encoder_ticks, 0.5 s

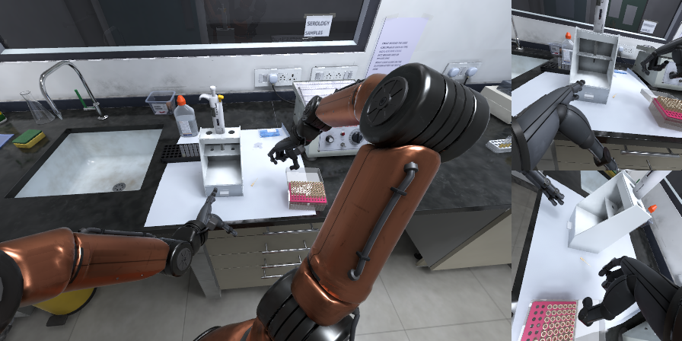R joints 104 11 53 105 6 41 -62, 295 -509 121, -19 8 -98, 98 5 -19, 30, tips 13 10 91, 13 69 92, 5 37 63, -9 33 55. L joints -33 55 11 117 -23 -35 53, 324 -295 81, -34 -78 -53, -92 40 0, 81, tips -3 22 95, 23 -123 79, 3 -129 86, -14 -117 87. Torso joints 81. Camera 33 -62 613, 46 -54 -70, -76 -65 0
3230,2175,2650,3247,2114,2518,1337,30,13,10,91,13,69,92,5,37,63,-9,33,55,1675,2676,2178,3384,1791,1652,2654,81,-3,22,95,23,-123,79,3,-129,86,-14,-117,87,81

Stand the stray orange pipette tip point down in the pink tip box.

3203,2257,2706,3310,2053,2328,1189,30,13,10,90,13,69,92,5,37,63,-9,33,55,1675,2676,2178,3385,1791,1651,2654,81,-3,23,95,23,-123,78,3,-128,87,-14,-117,86,81
